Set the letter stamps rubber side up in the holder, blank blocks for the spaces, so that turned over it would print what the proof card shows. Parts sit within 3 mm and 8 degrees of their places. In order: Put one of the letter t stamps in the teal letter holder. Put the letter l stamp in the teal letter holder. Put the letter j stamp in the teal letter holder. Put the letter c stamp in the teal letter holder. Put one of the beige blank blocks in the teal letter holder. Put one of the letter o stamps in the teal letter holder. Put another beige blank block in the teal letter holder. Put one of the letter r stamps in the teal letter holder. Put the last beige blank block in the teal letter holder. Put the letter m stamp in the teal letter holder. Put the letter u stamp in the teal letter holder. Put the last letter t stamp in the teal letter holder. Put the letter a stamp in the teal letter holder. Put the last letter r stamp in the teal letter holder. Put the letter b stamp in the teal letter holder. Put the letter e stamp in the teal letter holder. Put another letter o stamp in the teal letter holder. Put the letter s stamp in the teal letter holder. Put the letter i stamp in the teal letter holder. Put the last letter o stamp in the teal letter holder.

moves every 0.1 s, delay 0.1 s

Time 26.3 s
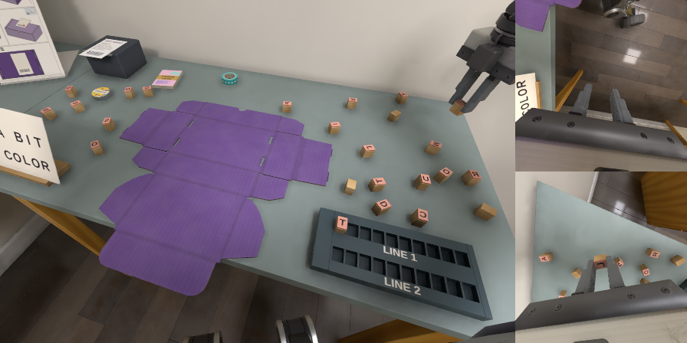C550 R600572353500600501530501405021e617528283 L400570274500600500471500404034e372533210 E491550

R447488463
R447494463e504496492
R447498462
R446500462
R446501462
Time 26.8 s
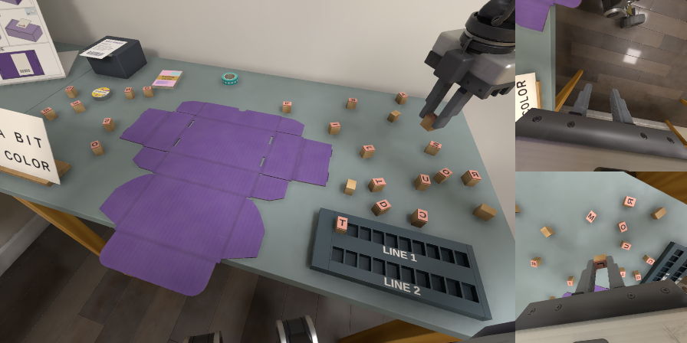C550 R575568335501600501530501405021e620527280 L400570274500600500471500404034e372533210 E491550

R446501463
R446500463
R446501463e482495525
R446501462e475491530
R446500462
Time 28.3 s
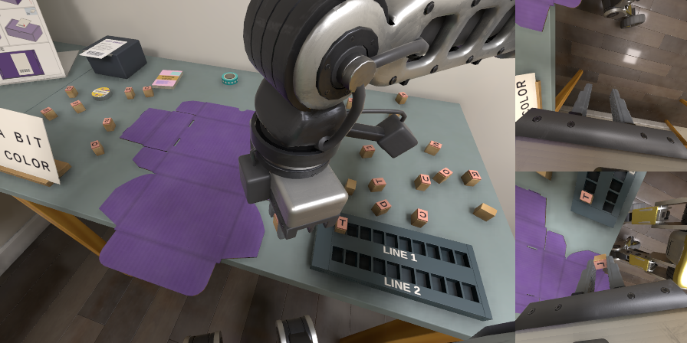C550 R507570286500600500530500405021e574518314 L400570274500600500471500404034e372533209 E491550

hold
R500500500
hold
B500500496
B500500489
B500500480
B499500472
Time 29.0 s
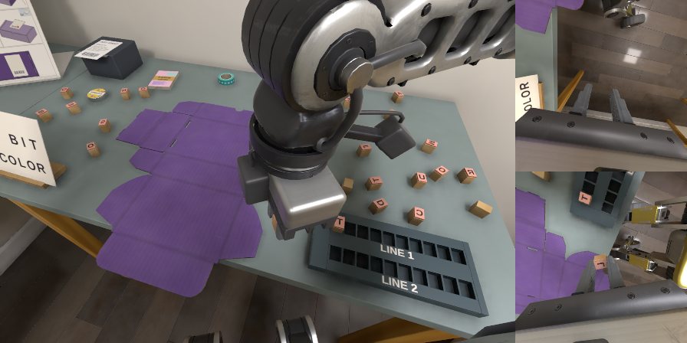C550 R507570286500600500530500405021e574518314 L400570274500600500471500404034e372533209 E491550

B499500464
L501500500 B499500456
R501500500 L501500501 B500500449
B500500443
R500500500500501500500 B499500437
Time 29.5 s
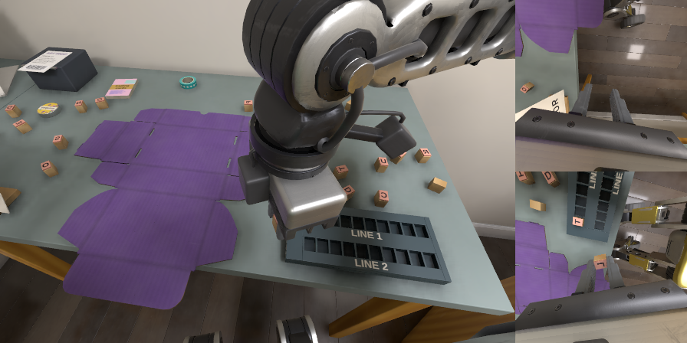C550 R507570286500600500530500405021e572518316 L400570274500600500471500404034e373533207 E491550

R500500500 B499500432
L500500500 B499500427
B499500423
B498500420
B498500418
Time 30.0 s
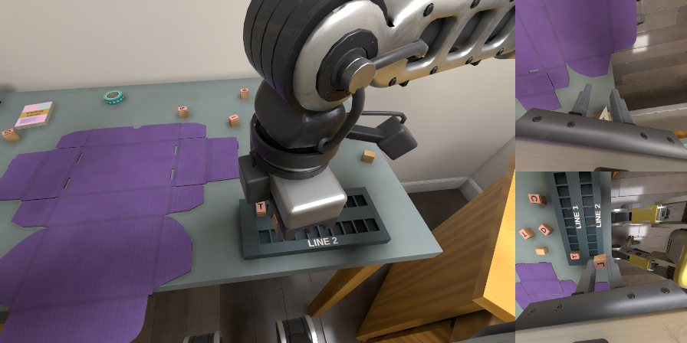C550 R507570286500600500529500404021e574518314 L400570274500600500471500404034e372533210 E491550

B499500416
B499500415
B499500415
B499500417
B499500419
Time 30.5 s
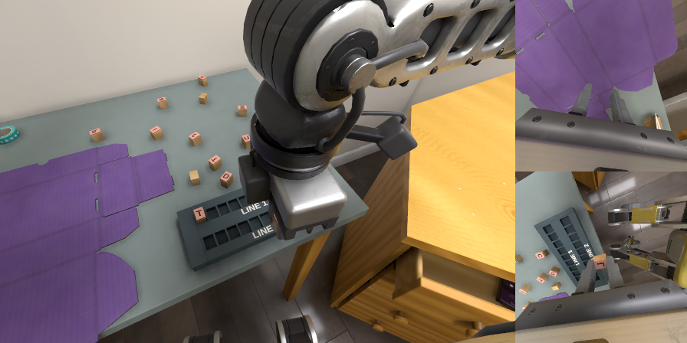C550 R507570286500600500529500404021e574518314 L400570274500600500471500404034e372533210 E491550

B499500421
B499500424
B499500429
B499500434
B499500439
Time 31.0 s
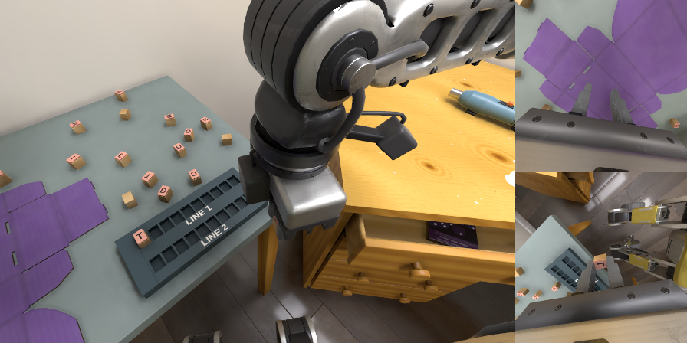C550 R507570286500600500529500404021e574518314 L400570274500600500471500404034e372533210 E491550

B499500445
B499500452
B499500459
B499500467
B500500475
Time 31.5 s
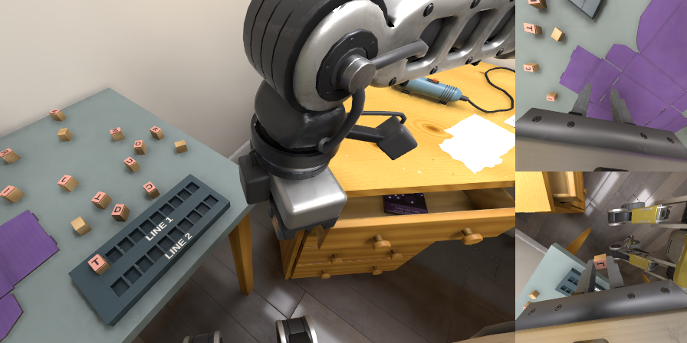C550 R507570286500600500529500404021e574518314 L400570274500600500471500404034e372533210 E491550

L500500499 B500500483
R499500500500499499500 L499500499 B500500491
hold
R499500500500500500500
hold
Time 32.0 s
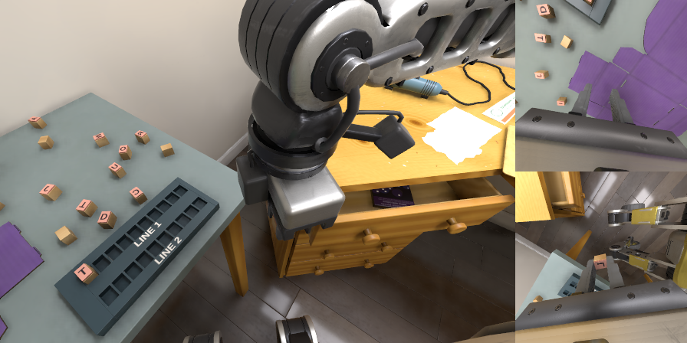C550 R507570286501600500530500404021e573518314 L400570274500600500471500404034e372533209 E491550

hold
hold
E509499
E531498
E563495
E597493
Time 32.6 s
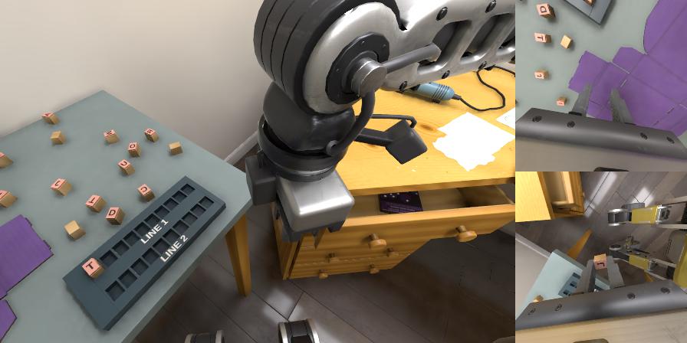C550 R513570285500600500519500402021e581519306 L405570284500600500461500408034e371533223 E497550

E625491
E642490
E646489
E636490
E614492
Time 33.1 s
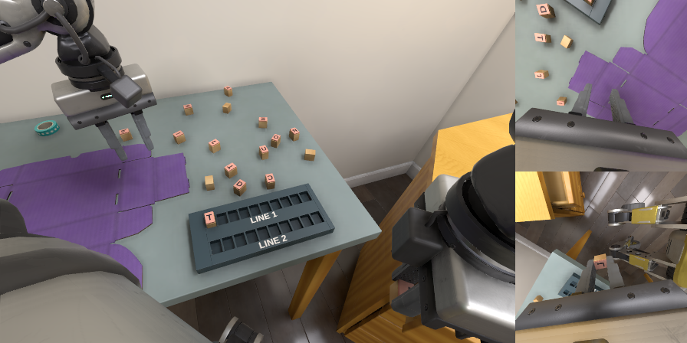C547 R542571267500600500457500410021e610519243 L455571330500600500414500449034e391534301 E534547

E581494
hold
hold
hold
hold
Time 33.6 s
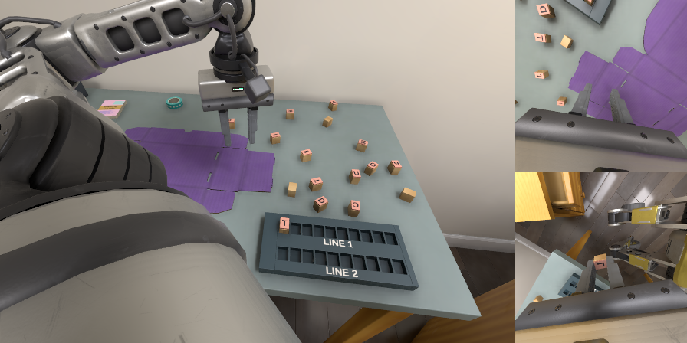C545 R552571250500600500429500430021e607520204 L491571339500600500402500481034e422534334 E554546

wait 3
L499500500
R499501502500499500500 L497500500
R494502509500496500500 L489500501
R488504517500493500500 L479500502
R479507528500488500500 L466500503
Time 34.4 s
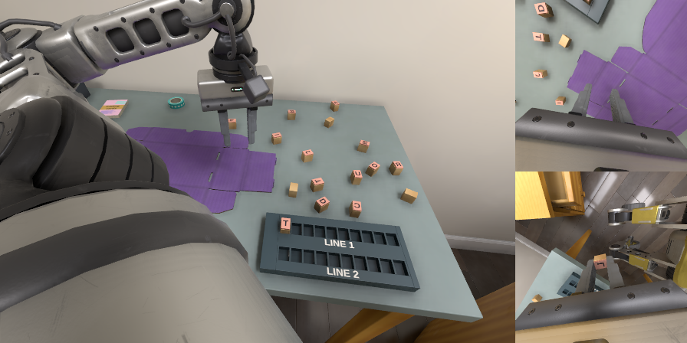C545 R550572252500600500431500427021e606520209 L488571340500600500402500482034e418537331 E554546

R472509539500483500500 L457501504e469512464
R466510547500479500500 L456501504e469505461
R463510551501477500500 L460500504e475498464
R462509552501477500500 L473500503e484496475
R464508550501478500500 L485500502e492495486
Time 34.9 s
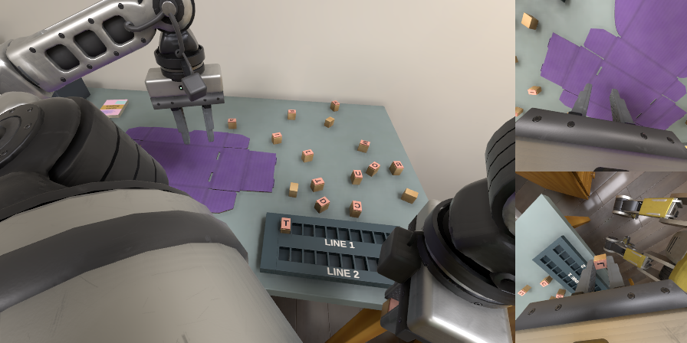C545 R534577275500600499460499408021e591523237 L468571341500600500402500482034e405539313 E554546

R469512543501481501500 L494500500e495497493
R476514534501485501500 Le500499499
R485513522501490500500
R492508512501495500500
R497504504
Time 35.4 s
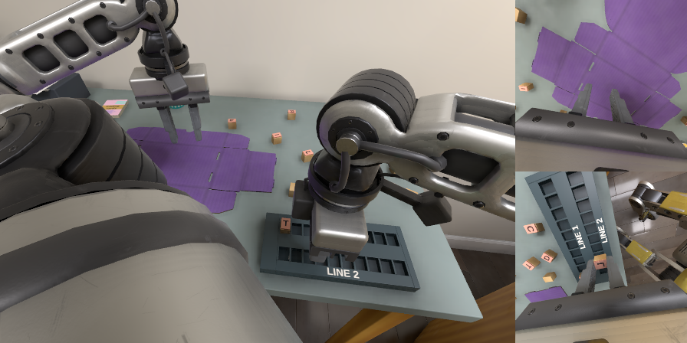C545 R520583292501600500487500401021e577527249 L465571341500600500402500482034e404539311 E554546

hold
hold
hold
hold
R500502499500499500500
R500505499500498500500
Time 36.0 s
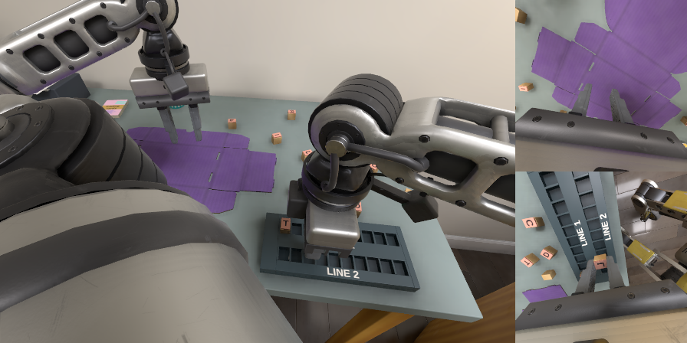C545 R520584293500600500487500401021e577527249 L465571341500600500402500482034e404539311 E554546

R500506499
R501506499
R500505500
R500506500
R500506500
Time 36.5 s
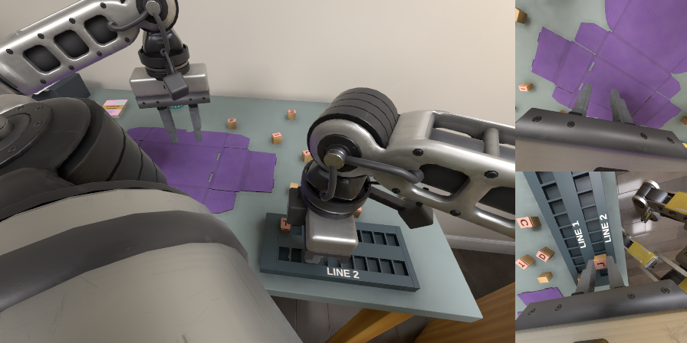C545 R520587293500600500489500401021e577529249 L465571341500600500402500482034e404539311 E554546

R500506500
R500506500
R500506500
R500505500
R500505500
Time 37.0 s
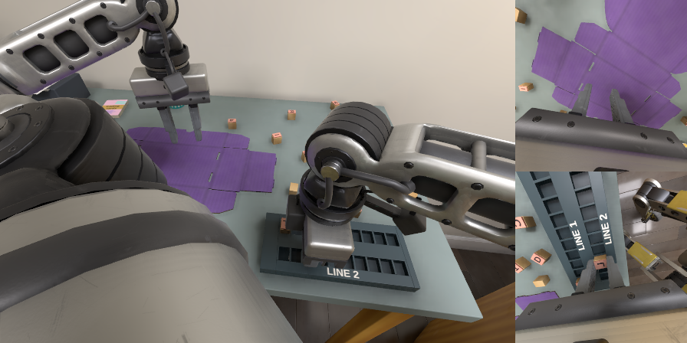C545 R520590293500600500489500401021e577530249 L466571341500600500402500482034e404539311 E554546

R500504500
hold
hold
R500501500500500500513
R500499500 L502501501e500493501
R500494500 L509502502e502487506
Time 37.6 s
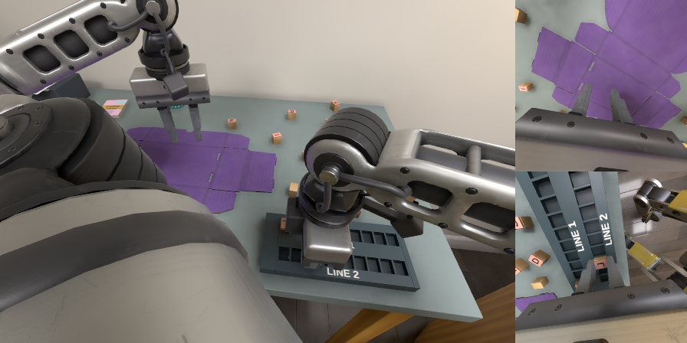C545 R520591293500600500489500401034e577531249 L466572341500600500402500482034e404538312 E554546

R501487499 L519504504500499500500e508483516
R506484496 L532507507500498500500e517482529
R512483492 L545510509500497500500e528488540
R522480484 L555512511501496500500e539493547
R533477475 L560513511501496500500e548496548
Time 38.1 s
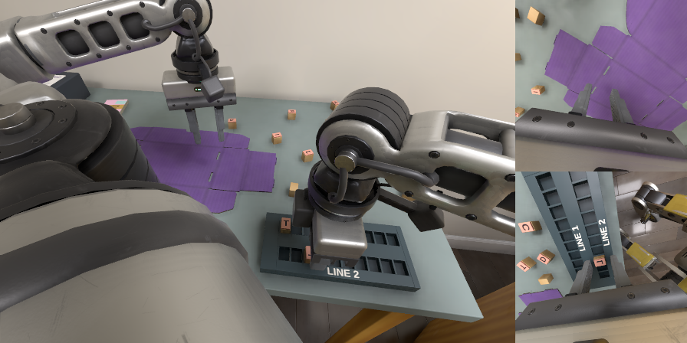C545 R523585291500600500489500401034e580527247 L479574344500600500402499479034e411531323 E554546

R543477467 L562511512500496499500
R547479461 L563509512500495499500
R548486457 L561510512500495500500
R548493455 L558512512501496500500
R546497454 L549515510501497499500
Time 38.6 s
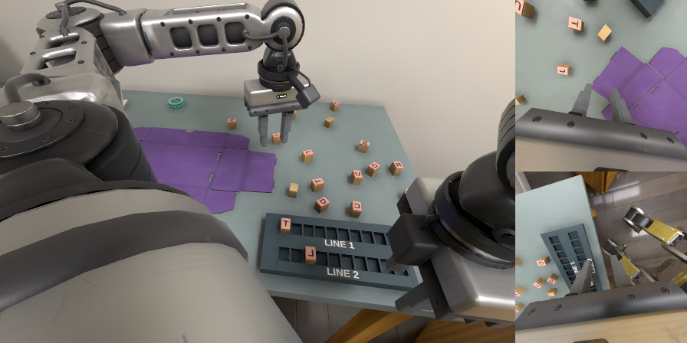C545 R547574271500600501489501401034e602523219 L514581351499600499404499470034e445531348 E554546

R544500453 L537516508501498499500
R543501451 L523512506
R541501450 L512507503500499500500
R539500449 L504503501
R538500448
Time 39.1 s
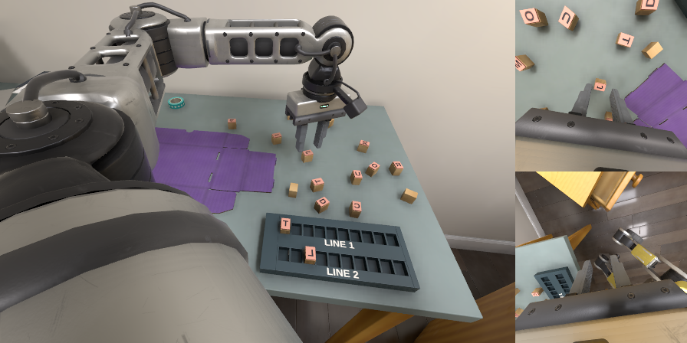C545 R570573246500600501489501401034e609526181 L529587354499600500405499468034e457533350 E554546

R537500446e482502424
R535501445 Le498498500
R533500444
R531500443
R529499443
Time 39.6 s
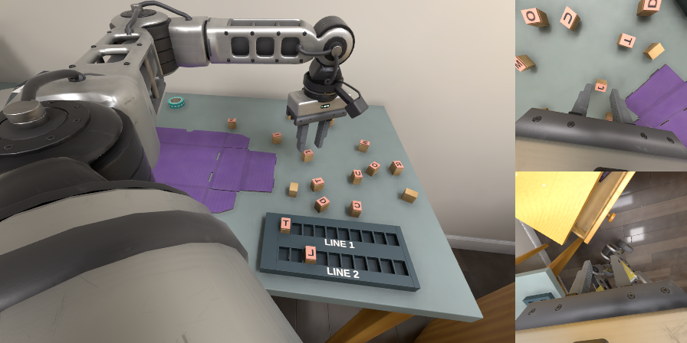C545 R587573220500600501489501401034e599528149 L528587354500600500405500468034e457532350 E554546

R527497445
R522497452
R517496461
R510497476
R505498488499500500500
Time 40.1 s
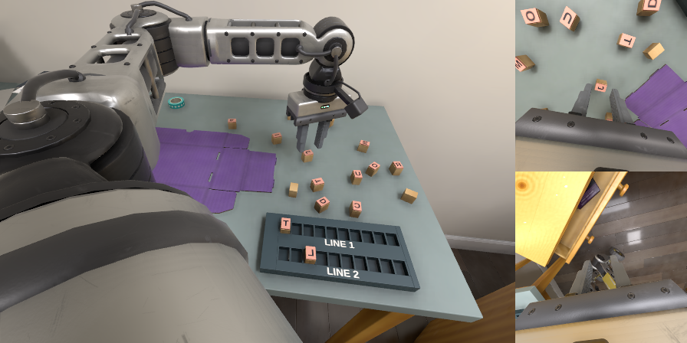C545 R600572193500600501489501401034e577530126 L528587354500600500405500468034e457532350 E554546

R502500496
R501500499
hold
hold
R500500500 L501506500500498500500
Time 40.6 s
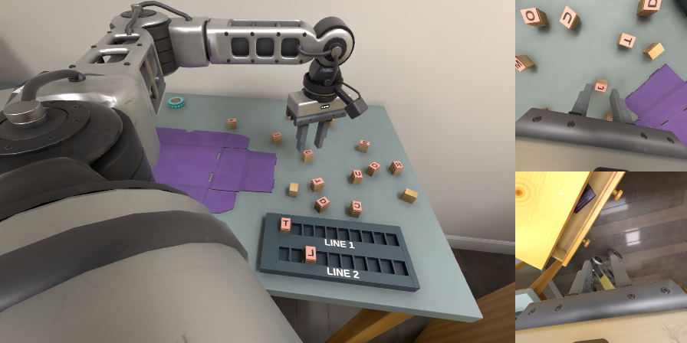C545 R601572190500600500489500401034e575530124 L528587354500600500405500468034e457532350 E554546

L501512500500496499500
L500514500
L500512500500499500500
L500508500
L500504500500500500466
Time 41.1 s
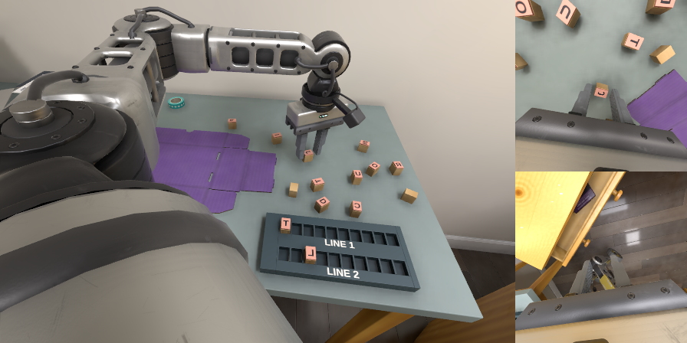C545 R601572190500600500489500401034e575530124 L529593354500600500407500464034e457534350 E554546

hold
hold
hold
L500499500
L500490500
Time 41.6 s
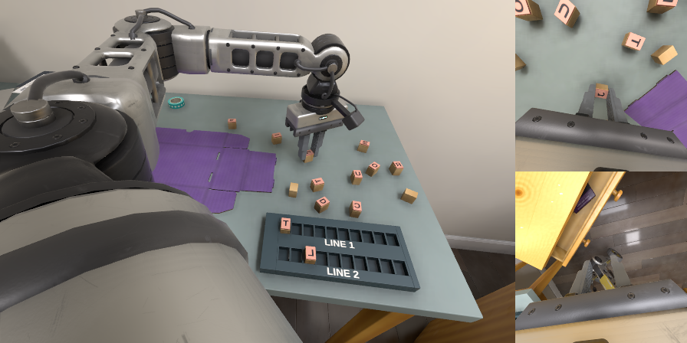C545 R601572190500600500489500401034e575530124 L529593354500600500407500464021e457534350 E554546

L500481500
L501478498500499500500
L503479495500497500500
L508479485500491500500
L513479473500485500500
